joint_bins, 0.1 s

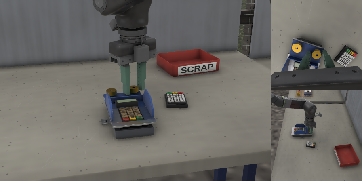R joints -9 38 76 0 66 -170, 600 24 56, 0 0 -100, -1 -100 0, 34. Torso joints 384. Base. Camera -78 519 390, 74 -55 -38, -60 -80 -1

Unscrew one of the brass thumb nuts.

128 128 128 128 128 140 92 128 128 128 128
